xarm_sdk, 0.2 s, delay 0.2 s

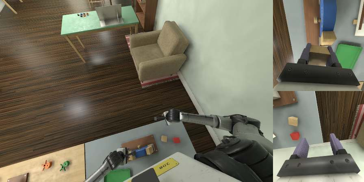R 207 -284 229, 0 0 -100, 99 -13 0, 64. L 105 105 174, -11 -32 -94, -95 32 0, 43. Base. Camera 215 -23 1008, 38 -16 -91, -39 -92 0
right.set_servo_cartesian([206.6, -284.2, 228.9, 179.9, 0.0, 82.5])
right.set_gripper_position(583)
left.set_servo_cartesian([104.5, 105.1, 173.5, 180.0, -20.0, -108.4])
left.set_gripper_position(391)
base.move(0.0, 0.0, 0.0)

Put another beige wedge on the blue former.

right.set_servo_cartesian([206.4, -284.3, 228.9, 179.9, 0.0, 82.5])
left.set_servo_cartesian([59.9, 48.4, 168.5, 179.9, -25.7, -98.3])
left.set_gripper_position(301)
